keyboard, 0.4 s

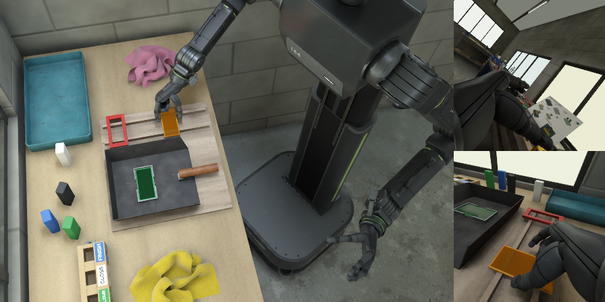R -157 1295 882, 12 84 -53, -98 0 -22, 38, tips 13 5 105, 13 74 105, 5 36 62, -8 34 55, -18 33 50. L 294 1102 362, -94 -1 -34, -33 26 91, 81, tips 13 10 103, 18 -89 104, 3 -89 105, -11 -90 102, -24 -88 86. Base. Camera 1344, 2 86 51, 100 -2 0

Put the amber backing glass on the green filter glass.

R> f14
